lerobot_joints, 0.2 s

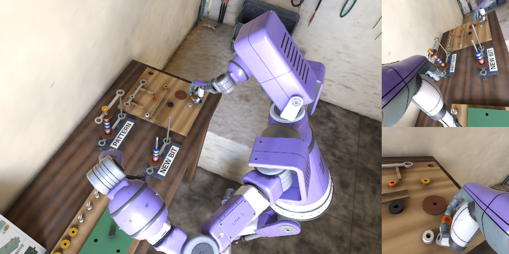R joints 102 75 -121 129 13 -64 139, 427 -297 26, 27 26 -93, 69 -73 0, 7, tips 18 31 106, 18 61 108, 7 44 71, -10 40 63. L joints 84 68 -39 92 105 -88 -40, 479 326 266, 0 0 -100, -47 88 0, 96, tips 15 12 123, 21 -106 124, 4 -106 125, -13 -107 122. Torso joints 466. Base. Camera 213 745 1156, 11 -61 -78, -93 -34 13
{"right_j1.pos": 101.9, "right_j2.pos": 75.0, "right_j3.pos": -120.7, "right_j4.pos": 128.6, "right_j5.pos": 12.6, "right_j6.pos": -64.2, "right_j7.pos": 138.8, "right_grip.pos": 7, "right_thumb_x.pos": 17.6, "right_thumb_y.pos": 30.7, "right_thumb_z.pos": 106.0, "right_index_x.pos": 18.1, "right_index_y.pos": 61.4, "right_index_z.pos": 107.7, "right_middle_x.pos": 6.7, "right_middle_y.pos": 43.7, "right_middle_z.pos": 70.5, "right_ring_x.pos": -9.8, "right_ring_y.pos": 39.9, "right_ring_z.pos": 62.8, "left_j1.pos": 84.5, "left_j2.pos": 67.8, "left_j3.pos": -39.0, "left_j4.pos": 91.7, "left_j5.pos": 104.8, "left_j6.pos": -87.5, "left_j7.pos": -39.5, "left_grip.pos": 100, "left_thumb_x.pos": 15.1, "left_thumb_y.pos": 12.0, "left_thumb_z.pos": 123.1, "left_index_x.pos": 21.1, "left_index_y.pos": -105.7, "left_index_z.pos": 124.2, "left_middle_x.pos": 4.0, "left_middle_y.pos": -106.2, "left_middle_z.pos": 125.3, "left_ring_x.pos": -12.5, "left_ring_y.pos": -106.9, "left_ring_z.pos": 121.5, "t1.pos": 466.4, "forward.pos": 0.0, "left.pos": 0.0, "turn_left.pos": 0.0}

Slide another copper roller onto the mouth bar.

{"right_j1.pos": 104.9, "right_j2.pos": 74.1, "right_j3.pos": -117.9, "right_j4.pos": 132.7, "right_j5.pos": 17.7, "right_j6.pos": -67.0, "right_j7.pos": 133.7, "right_grip.pos": 0, "right_thumb_x.pos": 18.2, "right_thumb_y.pos": 33.2, "right_thumb_z.pos": 105.1, "right_index_x.pos": 19.0, "right_index_y.pos": 57.4, "right_index_z.pos": 106.4, "right_middle_x.pos": 6.7, "right_middle_y.pos": 43.7, "right_middle_z.pos": 68.2, "right_ring_x.pos": -9.8, "right_ring_y.pos": 39.9, "right_ring_z.pos": 60.5, "left_j1.pos": 84.5, "left_j2.pos": 67.7, "left_j3.pos": -39.0, "left_j4.pos": 91.6, "left_j5.pos": 104.7, "left_j6.pos": -87.6, "left_j7.pos": -39.6, "left_grip.pos": 100, "left_thumb_x.pos": 15.1, "left_thumb_y.pos": 12.0, "left_thumb_z.pos": 123.1, "left_index_x.pos": 21.1, "left_index_y.pos": -105.7, "left_index_z.pos": 124.2, "left_middle_x.pos": 4.0, "left_middle_y.pos": -106.2, "left_middle_z.pos": 125.3, "left_ring_x.pos": -12.5, "left_ring_y.pos": -106.9, "left_ring_z.pos": 121.5, "t1.pos": 466.4, "forward.pos": 0.0, "left.pos": 0.1, "turn_left.pos": 0.0}
